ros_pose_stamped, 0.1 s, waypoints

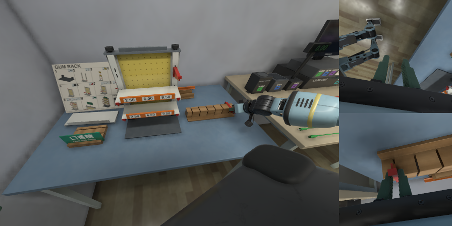R 481 -630 61, 66 -24 -71, 34 94 -1, 13. L 378 251 242, -8 -21 -97, 97 -22 -3, 28. Base. Head -29 43. Camera 209 -39 522, 64 -35 -69, -48 -88 0
right_pose: {position: {x: 0.4814, y: -0.6305, z: 0.0606}, orientation: {x: 0.157, y: 0.912, z: -0.069, w: 0.373}}
right_gripper: {position: 0.0129}
left_pose: {position: {x: 0.3776, y: 0.2513, z: 0.2421}, orientation: {x: 0.775, y: 0.622, z: -0.100, w: 0.058}}
left_gripper: {position: 0.0276}
base: {forward: 0.0000, left: 0.0000, turn_left: 0.000}
head: {pan: -0.498, tilt: 0.759}

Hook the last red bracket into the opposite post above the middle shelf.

right_pose: {position: {x: 0.4814, y: -0.6305, z: 0.0846}, orientation: {x: 0.157, y: 0.910, z: -0.070, w: 0.377}}
right_gripper: {position: 0.0000}
left_pose: {position: {x: 0.3775, y: 0.2511, z: 0.2421}, orientation: {x: 0.775, y: 0.622, z: -0.100, w: 0.058}}
base: {forward: 0.0001, left: 0.0001, turn_left: 0.000}
head: {pan: -0.497, tilt: 0.759}
